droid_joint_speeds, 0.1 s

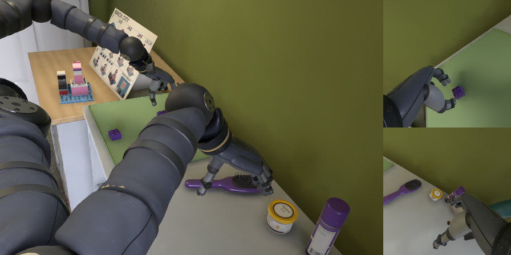R joints 66 110 -55 135 -108 73 -119, 370 -450 1050, 0 0 -100, 88 -48 0, 96, tips 15 -12 123, 21 106 124, 4 106 125, -13 107 122, -28 104 102. L joints 96 25 -108 90 61 -54 64, 626 50 922, -1 0 -100, -97 24 1, 42, tips 15 -18 124, 24 -75 125, 6 -75 126, -10 -40 66, -22 -39 59. Torso joints 675. Base. Camera -37 -701 1492, 62 56 -56, 71 -70 9

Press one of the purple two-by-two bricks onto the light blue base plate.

[0.00, 0.00, -0.01, -0.01, 0.00, -0.01, -0.01, 0.00, 0.000, 0.000, 0.000, 0.000, 0.000, 0.000, 0.000, 0.000, 0.000, 0.000, 0.000, 0.000, 0.000, 0.000, 0.000, -0.10, -0.05, -0.01, -0.08, -0.07, 0.08, -0.01, 0.56, 0.000, 0.000, 0.000, 0.000, 0.000, 0.000, 0.000, 0.000, 0.000, 0.000, 0.000, 0.000, 0.000, 0.000, 0.000, 0.000, 0.000, 0.000, 0.00]
